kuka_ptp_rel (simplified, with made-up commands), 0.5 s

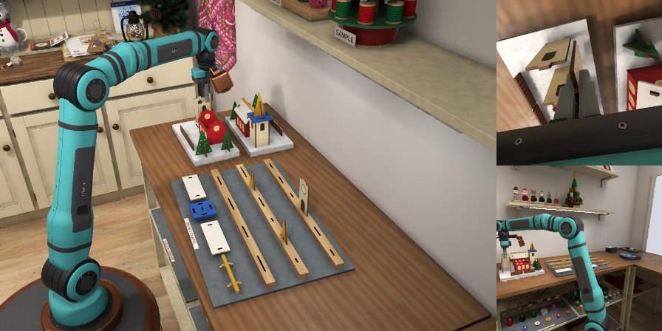R joints -18 14 83 0 83 124, 766 225 137, 0 -1 -100, 96 -27 0, 3. Base. Camera -140 -1181 893, 51 66 -54, 78 -62 -2

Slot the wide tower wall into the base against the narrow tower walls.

PTP_REL {A1 -0.14, A2 -0.44, A3 1.45, A4 0.00, A5 -1.01, A6 0.15}
GRIP(0.3)
